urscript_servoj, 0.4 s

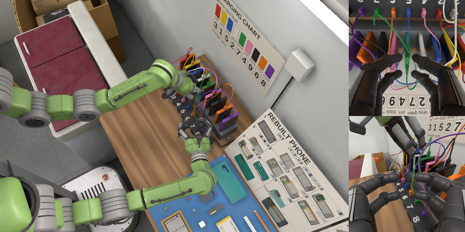R joints 14 -2 57 38 108 -97 35, 630 -82 172, 40 90 -18, 92 -40 0, 24, tips 19 -20 131, 18 20 131, -18 20 130, -18 -20 131. L joints -19 21 48 53 24 -108 -39, 702 28 202, 56 0 -83, 0 100 0, 17, tips 18 17 147, 18 -16 146, -18 -16 147, -18 17 147. Torso joints 732. Base. Camera 366 -433 1172, 19 37 -91, 87 -49 -2
servoj([0.2410, -0.0309, 1.0002, 0.6706, 1.8912, -1.6934, 0.6097]) # right
rq_move(207) # right
set_thumb([0.019, -0.020, 0.131]) # right
set_index([0.018, 0.020, 0.131]) # right
set_middle([-0.018, 0.020, 0.130]) # right
set_ring([-0.018, -0.020, 0.131]) # right
servoj([-0.3396, 0.3579, 0.8377, 0.9300, 0.4191, -1.8902, -0.6780]) # left
rq_move(221) # left
set_thumb([0.018, 0.017, 0.147]) # left
set_index([0.018, -0.016, 0.146]) # left
set_middle([-0.018, -0.016, 0.147]) # left
set_ring([-0.018, 0.017, 0.147]) # left
set_torso([0.732])
set_base([0.000, 0.000, 0.0000])

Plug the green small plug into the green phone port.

servoj([0.4263, -0.0179, 0.9885, 0.6328, 2.1360, -1.9487, 0.6593]) # right
set_index([0.018, 0.021, 0.131]) # right
set_middle([-0.018, 0.019, 0.130]) # right
servoj([-0.4221, 0.0070, 1.1416, 1.1812, 0.5168, -2.1761, -0.5013]) # left
set_thumb([0.018, 0.016, 0.146]) # left
